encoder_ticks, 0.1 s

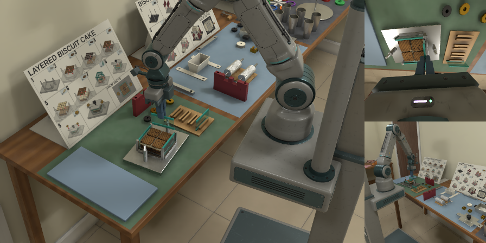R joints -15 28 -3 120 4 36 10, 460 93 924, -8 0 -100, -1 -100 0, 3. Torso joints 555. Base. Camera -145 1244 1982, 32 -70 -64, -91 -42 1
1878,2364,2014,3416,2096,2463,2156,3,555,0,0,2048

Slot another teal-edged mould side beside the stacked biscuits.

1878,2370,2013,3419,2099,2454,2158,0,555,0,0,2048
